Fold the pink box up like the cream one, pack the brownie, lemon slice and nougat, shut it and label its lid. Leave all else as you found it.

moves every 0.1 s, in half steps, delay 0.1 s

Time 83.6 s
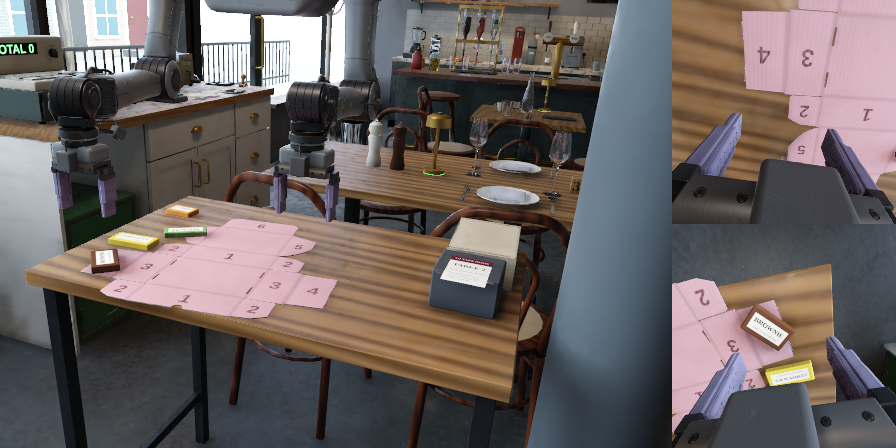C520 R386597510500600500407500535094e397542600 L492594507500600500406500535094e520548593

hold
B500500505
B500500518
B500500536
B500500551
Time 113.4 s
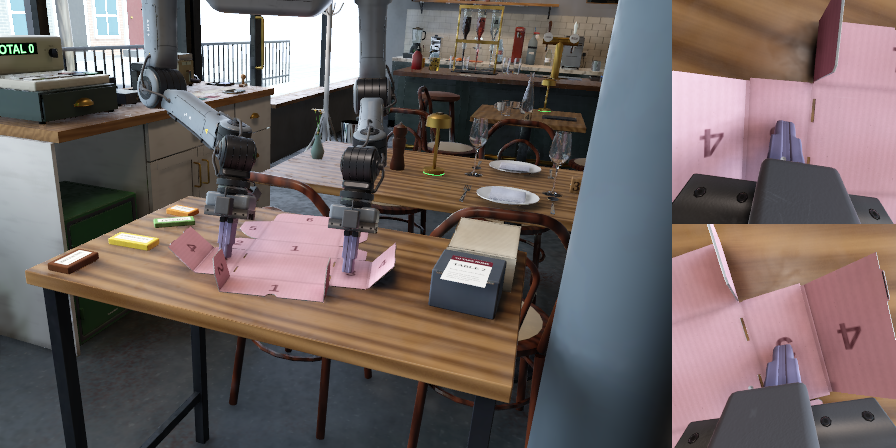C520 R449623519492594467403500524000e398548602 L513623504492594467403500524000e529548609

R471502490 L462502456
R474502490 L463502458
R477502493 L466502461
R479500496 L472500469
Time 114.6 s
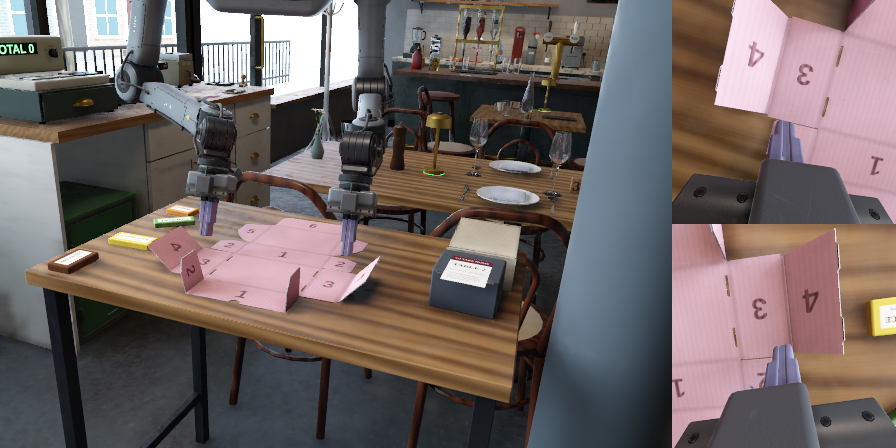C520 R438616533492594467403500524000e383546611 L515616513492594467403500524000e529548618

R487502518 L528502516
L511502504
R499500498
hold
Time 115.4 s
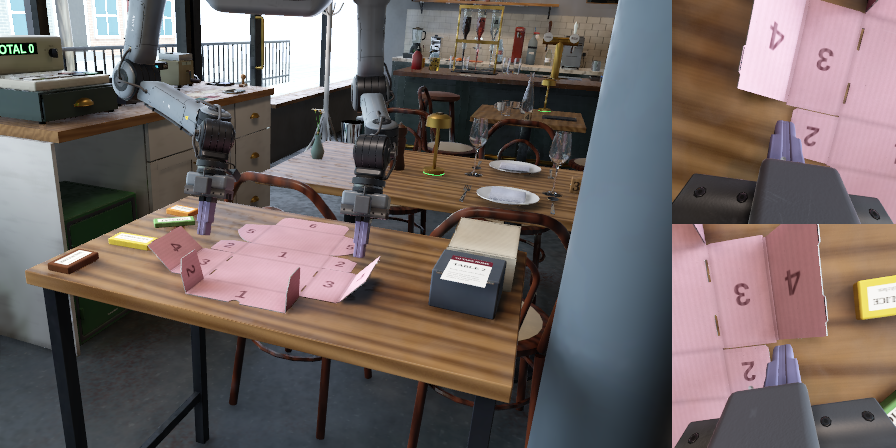C520 R436620539491594468404500527000e380546615 L521619515491594467404500528000e529547621

R507520505 L501522494
R498514501 L496514501
R502508499 L497508503
R509504498 L494504502
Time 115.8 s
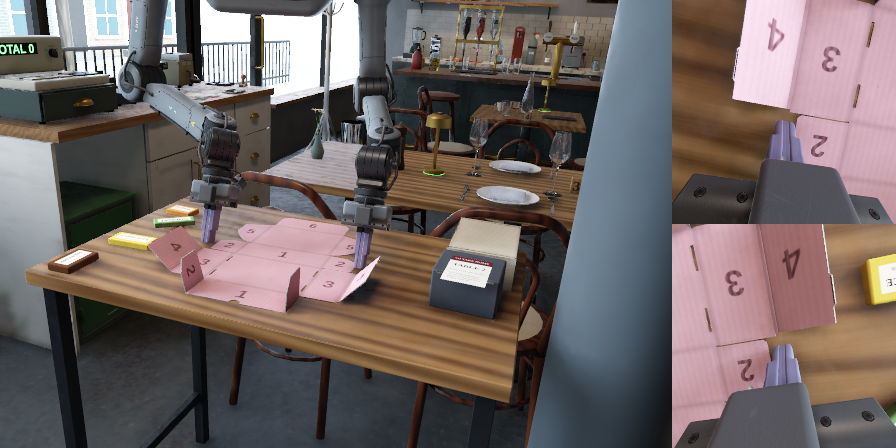C520 R438624540489594468405500530000e383546615 L521624513490594467405500530000e530548618

R515500496 L490502503
R515494496499500498500 L490496503
R506486498 L494486502
R502476499 L490474503
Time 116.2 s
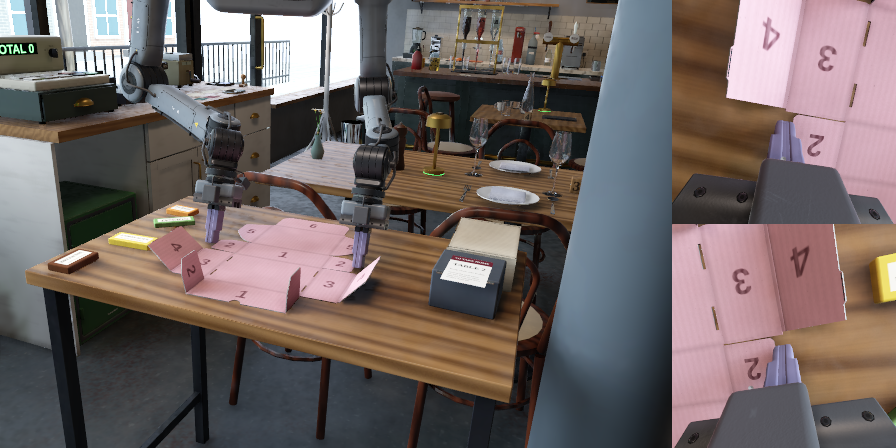C520 R440623540489594468405500530000e384547614 L520623514490594467405500530000e530547618

R507466497 L490466503
R516464495 L485466504
R516470495 L485470504
R498492501 L502494499
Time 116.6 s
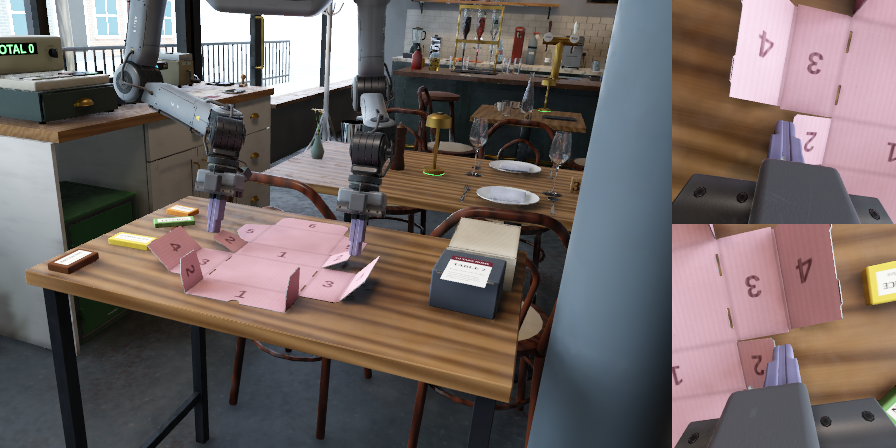C520 R441616539489594468405500530000e383546611 L518616515490594467405501530000e529547620

R479518506 L521520494
R478536508 L522536495
R488540504 L515538496e501502489
R495526504 L507524497
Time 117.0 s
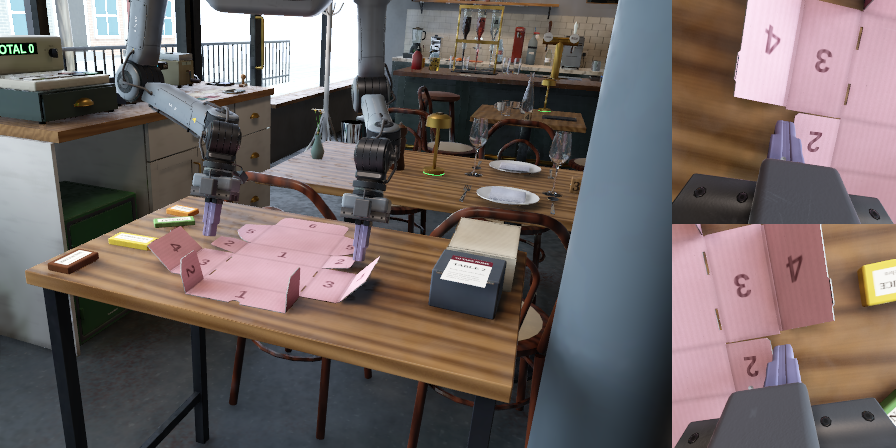C520 R438621540490594468405500530000e383546614 L521621514490594468405500530000e529547619

L502508499
hold
hold
hold
Le514500499
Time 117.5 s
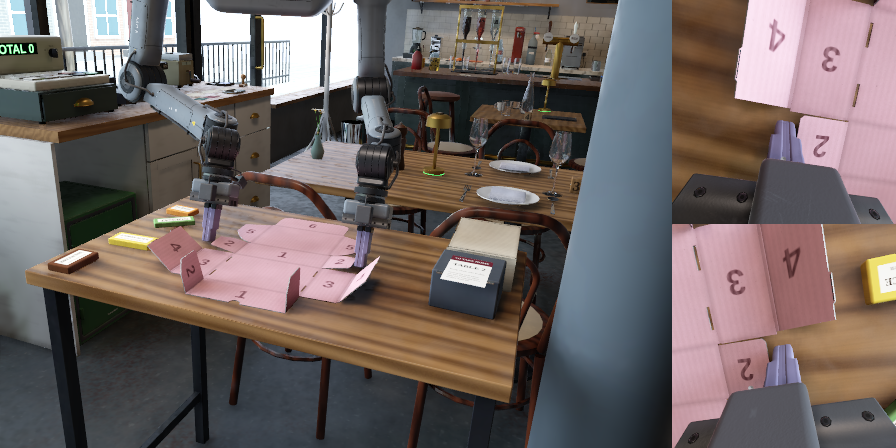C520 R438623540490594468405500530000e384546616 L521623513490594467405500530000e529548618

Le530498496
R502500499 L500500500e533496494
R505502496 L496502501e520498497
R509502495 L490502503e506500501
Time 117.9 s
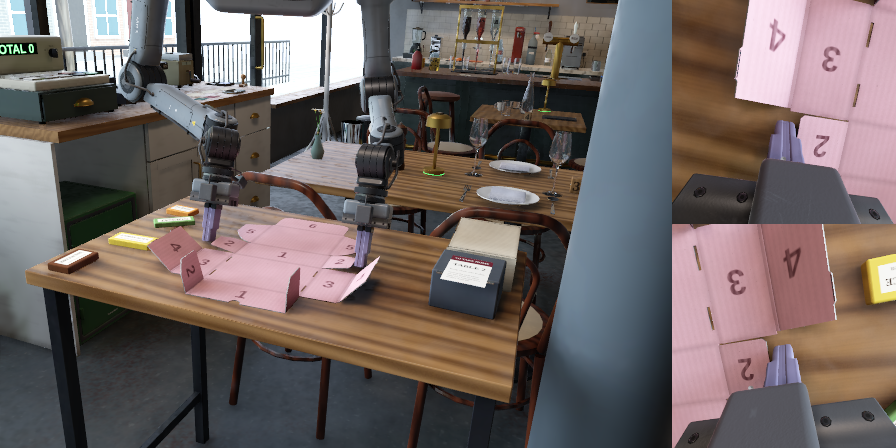C520 R438623540490594468405500530000e384546616 L521623514490594467405500530000e534547617

R513486494 L485486504
R518466493 L481468505
R524460491 L475460507
R532460489 L468460511
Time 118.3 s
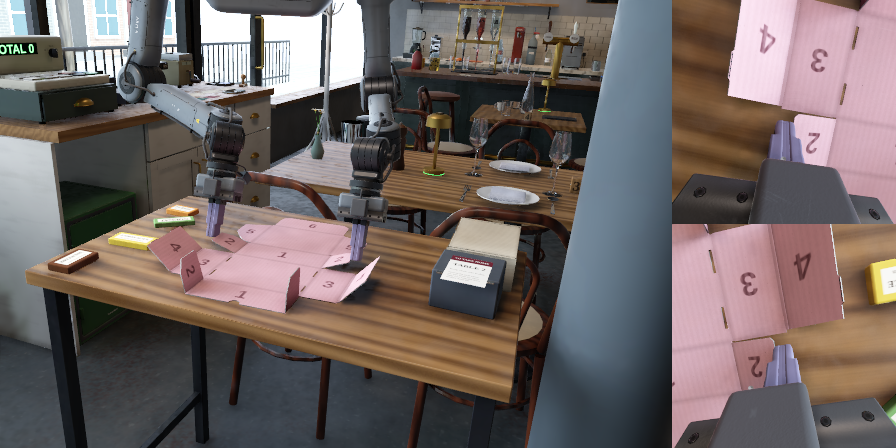C520 R442618539489594468405500530000e384547610 L518617515490594467405501530000e534547620

R543466486498498494500 L457468514502502506500
R550476483496496488500 L451478516504504512500
R554488485493494482500 L447490517507508518500
R551494484492490478500 L447494514506510523500
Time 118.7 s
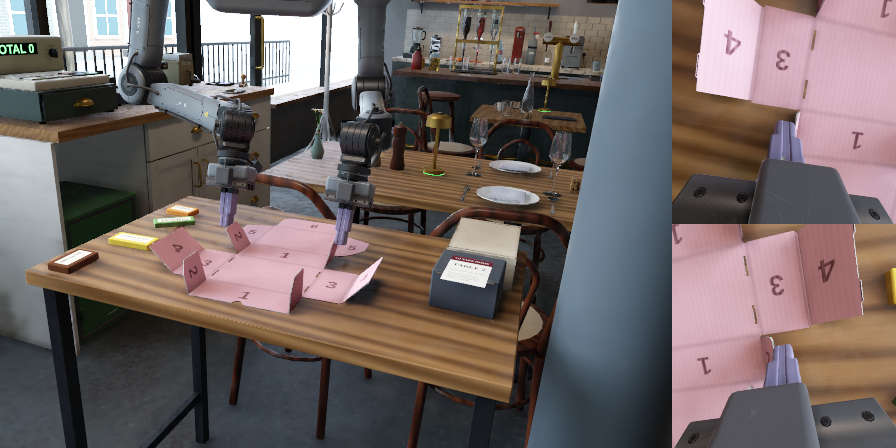C520 R450612536495594466404506528000e387547607 L509612517484594469405495532000e529547622

R549504484491488473500 L449506516510510528500
R546516484490490472500e538498570 L451516516511510530500e432498460
R540528486491492476500e534496545 L456526512507510525500e477500465
R535536490493494482500e529498520 L465534510505508516500e501502479
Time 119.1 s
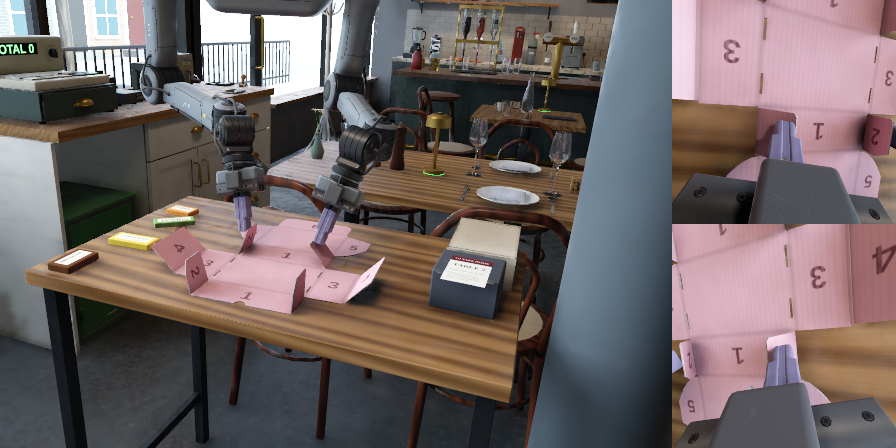C520 R462615532518590460406527519000e397547622 L497615521461589478412472539000e512547615

R528542493497496490500 L473542509505504509500
R515540496 L484540505500500503500
R497498500502502506500 L501502502498498494500
R481452505504506515500 L516460500497494487500
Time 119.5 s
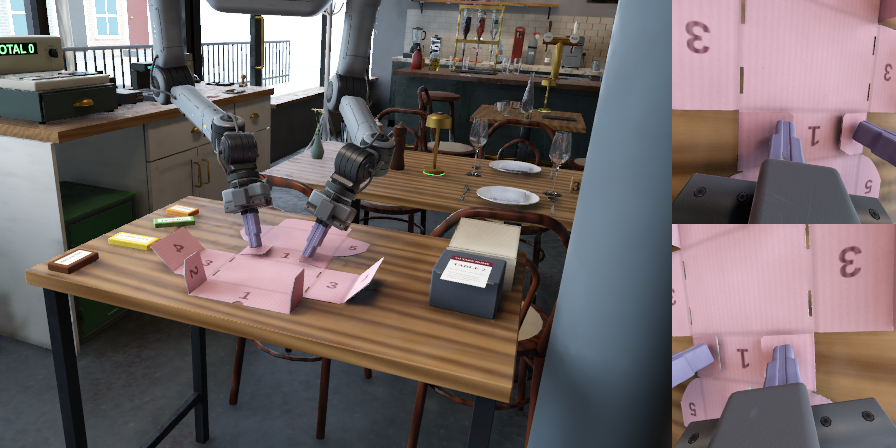C520 R465620531520589459406530518000e400548622 L494621522459589479413470540000e514548615

R470432511506508523500 L518438501494492479500
R464430519510510528500 L519436508491490473500
R464442522510512528500 L514446514491490473500
R467456519509510524500 L507458518492492478500
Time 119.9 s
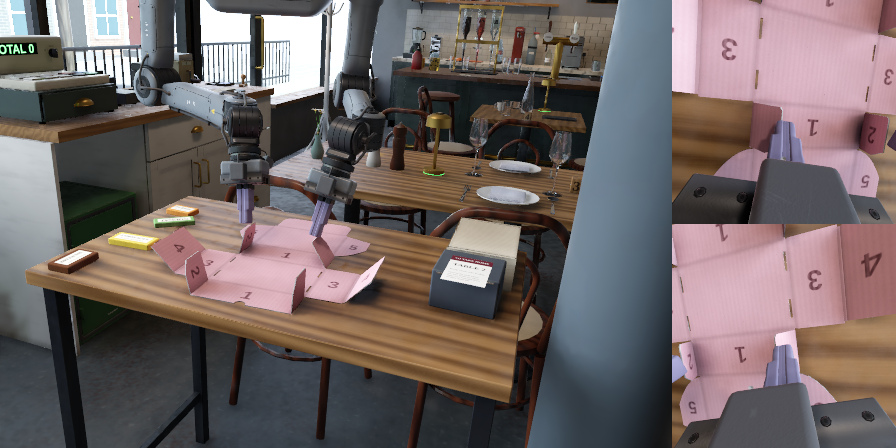C520 R458606535501593464404511526000e391548606 L498608524477593472407488534000e522547626

R463464517509508521500e445466349 L505464516491492482510
R434470514507506515500e428462394 L508478514484494490509
R402476509e413470472 L511494507478496498519
R396480514e414480531 L511506501473498504500
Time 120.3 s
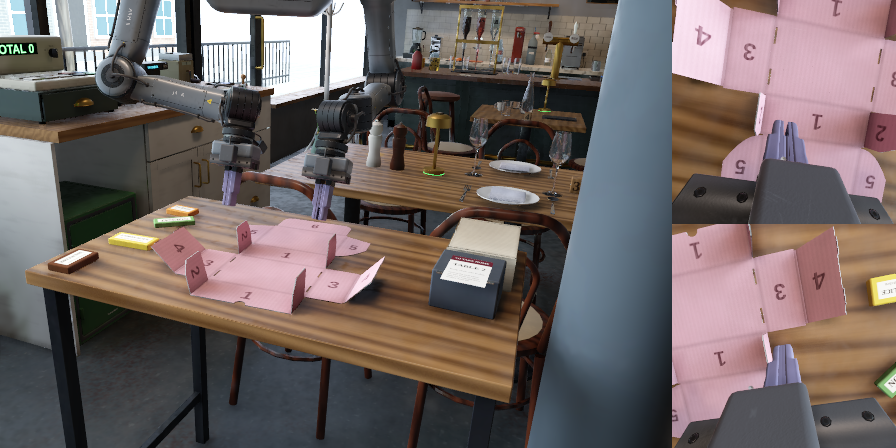C520 R448600537490594467405500530000e381543586 L499602526487592463405499531009e539544629

R398480510e424484556 L513512497469500509520
R411482505e443488566 L517514492468500511500
R427486505e464494567 L515514493468500511530
R457494504e483496542 L515514493468500511500
